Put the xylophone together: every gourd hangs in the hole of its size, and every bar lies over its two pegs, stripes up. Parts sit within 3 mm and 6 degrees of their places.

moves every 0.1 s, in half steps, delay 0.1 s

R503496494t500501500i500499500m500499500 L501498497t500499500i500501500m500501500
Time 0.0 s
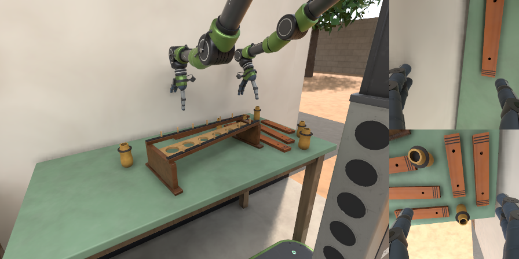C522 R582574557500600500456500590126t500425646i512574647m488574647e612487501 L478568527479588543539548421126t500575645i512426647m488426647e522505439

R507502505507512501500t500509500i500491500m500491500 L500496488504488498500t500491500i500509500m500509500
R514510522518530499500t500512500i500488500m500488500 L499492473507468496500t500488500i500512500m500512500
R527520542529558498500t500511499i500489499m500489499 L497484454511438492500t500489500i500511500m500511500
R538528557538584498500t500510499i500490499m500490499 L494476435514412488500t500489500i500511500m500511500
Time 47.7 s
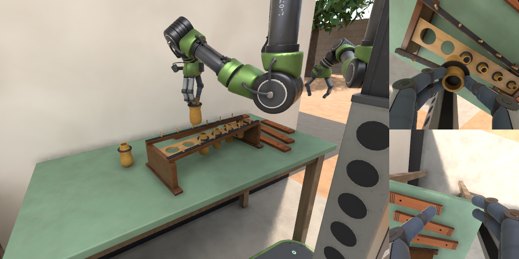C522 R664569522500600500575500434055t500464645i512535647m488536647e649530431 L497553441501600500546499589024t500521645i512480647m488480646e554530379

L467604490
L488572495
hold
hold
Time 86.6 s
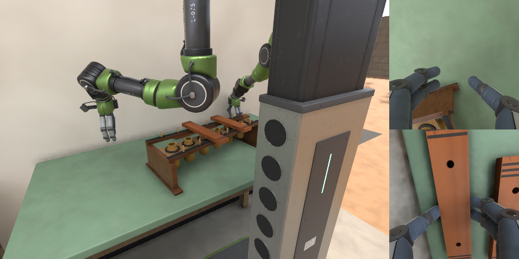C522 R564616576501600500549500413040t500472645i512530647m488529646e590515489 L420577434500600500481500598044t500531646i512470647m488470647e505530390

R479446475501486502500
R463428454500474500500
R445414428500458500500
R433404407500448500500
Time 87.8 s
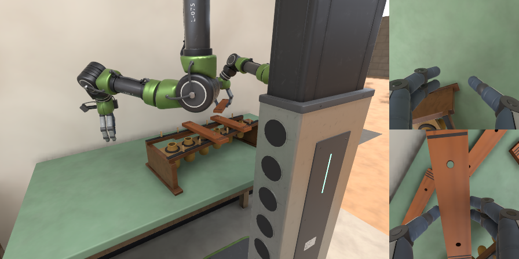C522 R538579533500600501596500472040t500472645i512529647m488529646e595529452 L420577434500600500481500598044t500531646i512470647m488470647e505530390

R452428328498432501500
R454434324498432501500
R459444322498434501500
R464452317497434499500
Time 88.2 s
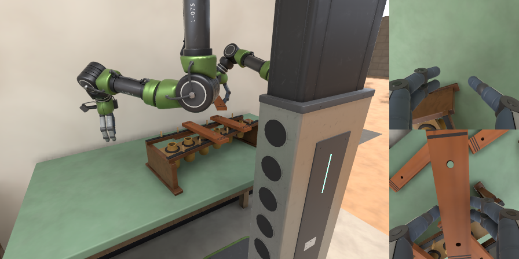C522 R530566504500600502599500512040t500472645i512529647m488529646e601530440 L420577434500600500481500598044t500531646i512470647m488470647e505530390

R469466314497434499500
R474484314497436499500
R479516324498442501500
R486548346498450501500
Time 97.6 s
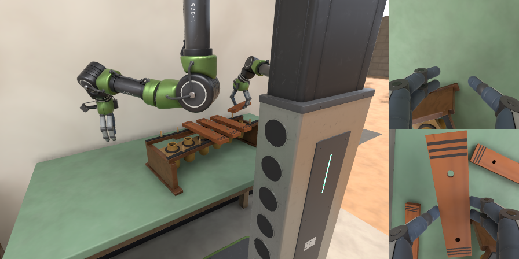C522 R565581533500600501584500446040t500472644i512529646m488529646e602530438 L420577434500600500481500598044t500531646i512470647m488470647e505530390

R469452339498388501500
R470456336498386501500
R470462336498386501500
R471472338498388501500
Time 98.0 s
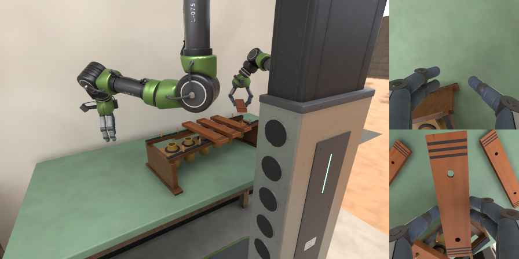C522 R560573509500600501600500502040t500472644i512529646m488529646e606529426 L420577434500600500481500598044t500531646i512470647m488470647e505530390

R472486349498396501500
R480512383496420502500
R487532423496446502500
R496536459
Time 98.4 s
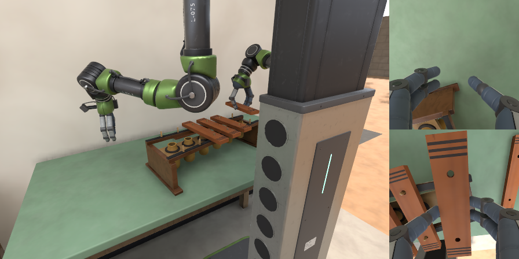C522 R556571489500600501588499548040t500472644i512529646m488529646e611527421 L420577434500600500481500598044t500531646i512470647m488470647e505530390

hold
hold
hold
R501500497
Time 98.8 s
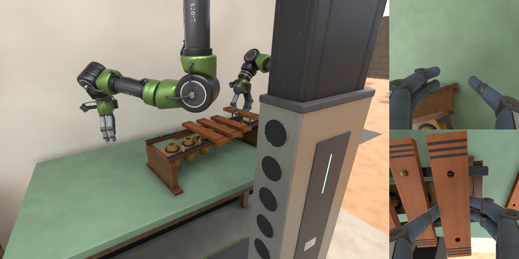C522 R555576484500600500581500558040t500472644i512529646m488529646e613527420 L420577434500600500481500598044t500531646i512470647m488470647e505530390

hold
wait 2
R499502498
R499504498501500497500
R499508498503500496500
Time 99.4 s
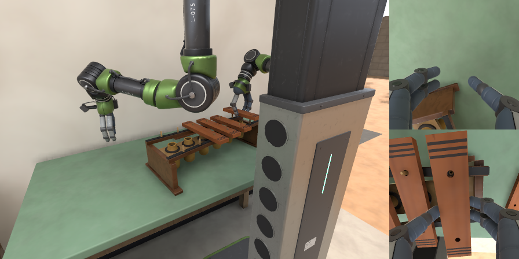C522 R555576484500600500581500558040t500472644i512529646m488529646e613527420 L420577434500600500481500598044t500531646i512470647m488470647e505530390

R499512498
R500514500
R502516499
R502514499
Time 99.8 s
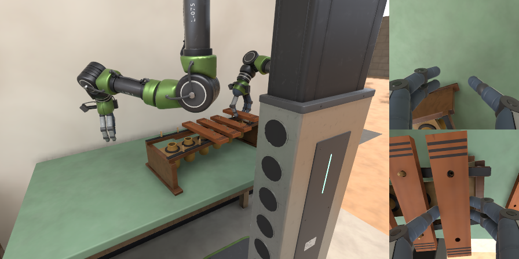C522 R555578484501600501581499558040t500472644i512529646m488529646e613527420 L420577434500600500481500598044t500531646i512470647m488470647e505530390

R501514497
R501514497
R501516497
R502516499
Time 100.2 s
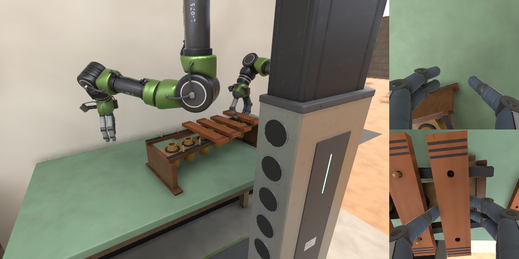C522 R554581484501600501581499558040t500472644i512529646m488529646e613527420 L420577434500600500481500598044t500531646i512470647m488470647e505530390

R502516499
R502514499
R502510499
hold
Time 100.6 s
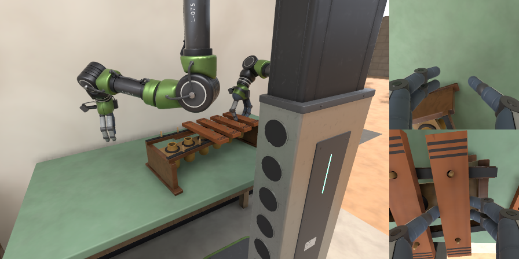C522 R555583484501600501581499558040t500472644i512529646m488529646e613527420 L420577434500600500481500598044t500531646i512470647m488470647e505530390

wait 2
Rt500516496i500485496m500485496
R501502497t500506499i500494499m500494499
Rt500499500i500501500m500501500
R501498497t500498500i500502500m500502500
R502484499t500497500i500503500m500503500
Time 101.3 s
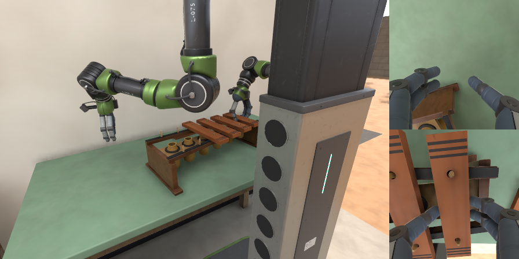C522 R554583484501600501581499558043t500470645i512530647m488530647e613527420 L420577434500600500481500598044t500531646i512470647m488470647e505530390

R502462499t500497500i500504500m500504500
R502436499t500495500i500505500m500504500
R502418499499500503500i500503500
R502422499t500497501i500502500m500502500
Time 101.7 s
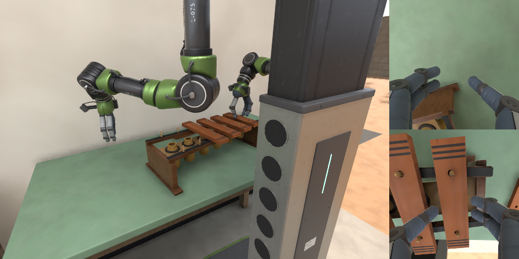C522 R554576484501600501581499558053t500465645i512535647m488535647e613527420 L420577434500600500481500598044t500531646i512470647m488470647e505530390

R502434499t500498501
R502458499
hold
hold
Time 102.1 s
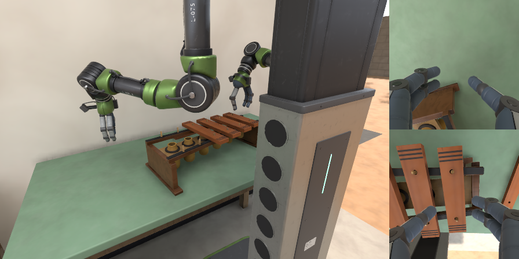C522 R554568484500600501581500558056t500463646i512536647m488535646e613527421 L420577434500600500481500598044t500531646i512470647m488470647e505530390

hold
hold
B500501500
B500507500
B499518500
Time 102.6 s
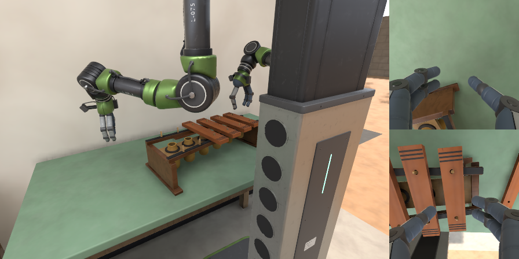C522 R554568483500600500581500558056t500463646i512536647m488535646e612527421 L419577434499600500481500598044t500531646i512470647m488470647e504530389

B499532499
B498544499
B498554499
B498559499
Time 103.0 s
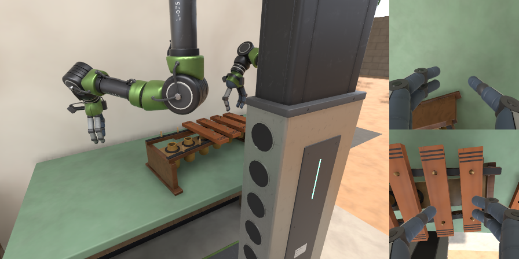C522 R540568476500600500581500558056t500463646i512536647m488536646e598527413 L405577426499600500481500598044t500531646i512470647m488470647e490530382

B498561498
B498558498
B498552499
B499543499
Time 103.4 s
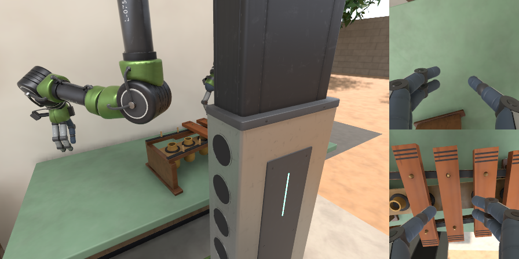C522 R520567465500600501582499558056t500463646i512536647m488535646e581527404 L385578416500600500482500598044t500531646i512470647m488470647e473530373

B499532500
B499520500
hold
hold
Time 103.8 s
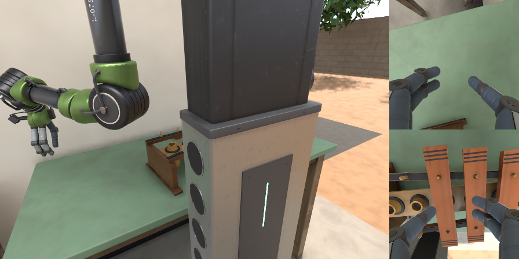C522 R510567459500600501582499558056t500463646i512536647m488535646e568527396 L375578411500600500482500598044t500531646i512470647m488470647e461530366

hold
R504500500
hold
R495498496500500500500
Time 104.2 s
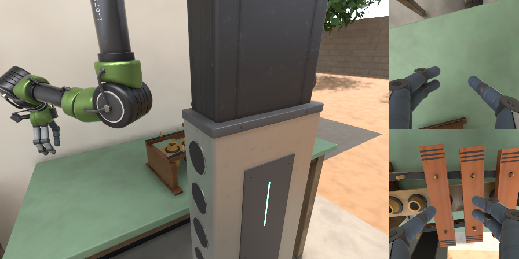C522 R512568460500600500582500558056t500463646i512536647m488535646e568527397 L376577411499600500482500598044t500531646i512470647m488470647e461530366

hold
hold
hold
hold
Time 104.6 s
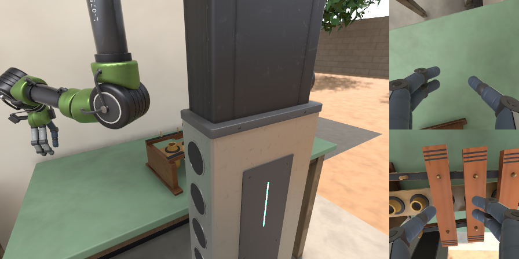C522 R510567460500600500582500558056t500463646i512536647m488535646e568527397 L375578411500600500482500598044t500531646i512470647m488470647e461530366

R506476511504500503500
R509458529506502503500
R517458568512504505500
R529478607515508506500
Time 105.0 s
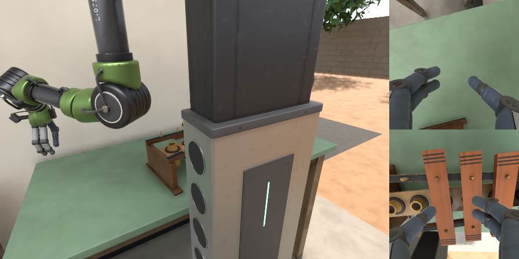C522 R511564462499600502582500557056t500463646i512536647m488536646e568527397 L376577411500600500482500598044t500531646i512470647m488470647e461530366

R543506636517508502500
R554526653515510499500
R566542653513510495500
R575550650510510492500
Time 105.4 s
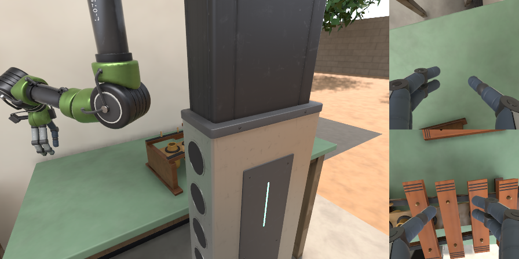C522 R518565486498599510585496553056t500463646i512536647m488536646e559530409 L376577411500600500482500598044t500531646i512470647m488470647e461530366

R585556643505510493500
R593560634502510492500
R607564624500508491500
R617566614497508490500
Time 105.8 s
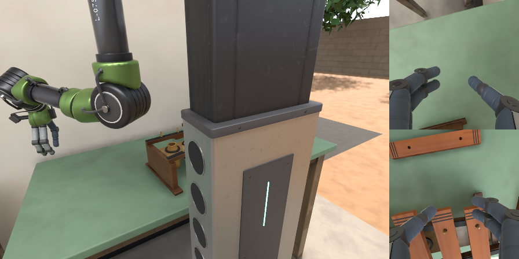C522 R530573505502599512587493549056t500463646i512536647m488536646e557530420 L376577411500600500482500598044t500531646i512470647m488470647e461530366

R626568602493508492500
R637568587493508495500
R645568569489508497500
R652568554488508500500
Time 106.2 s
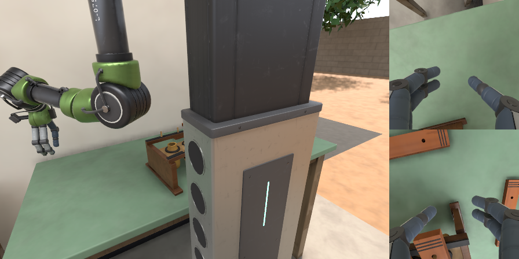C522 R549584521505600508589492545056t500463646i512536647m488536646e558528436 L376577411500600500482500598044t500531646i512470647m488470647e461530366

R657568533488508500500
R661566515492508502500
R663564490495506503500
R663560473497506504500
